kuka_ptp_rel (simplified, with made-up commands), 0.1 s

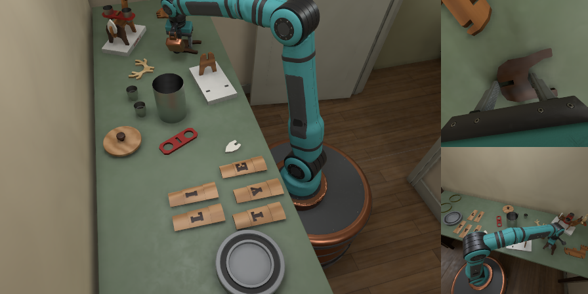R joints 57 12 96 -12 66 -116, 425 -633 14, -10 -19 -98, -89 45 0, 66. Camera 628 664 894, -18 -60 -78, -96 29 0

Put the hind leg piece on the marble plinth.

PTP_REL {A1 -0.04, A2 0.02, A3 0.05, A4 -0.01, A5 -0.01, A6 0.04}
GRIP(50.6)
